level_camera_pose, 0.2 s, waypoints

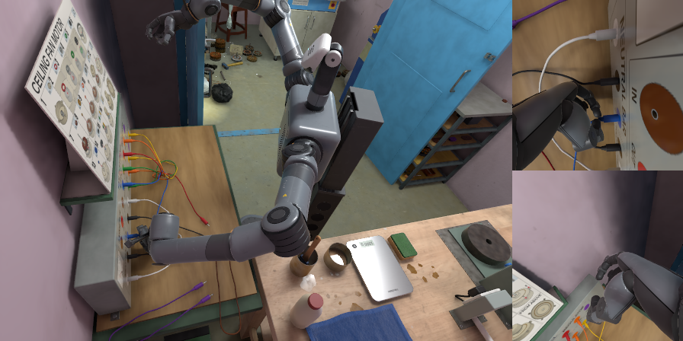R -268 467 943, -45 65 -61, -66 22 72, 18, tips 17 23 107, 26 70 109, 6 44 75, -13 40 66. L -244 885 460, -68 46 58, -35 -89 30, 0, tips 16 -36 107, 24 -52 108, 6 -45 66, -13 -42 59. Base. Camera 951, 12 74 66, 99 -16 0
R433617486455565439434522572018t500500500i500500500m500500500r500500500 L439721365432546558465411530000t500500500i500500500m500500500r500500500 B500500500

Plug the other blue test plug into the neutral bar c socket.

R438628484462570440429520567018t500501500 L442721365432546558465411530018t501513501i502481501m500501508r500501506
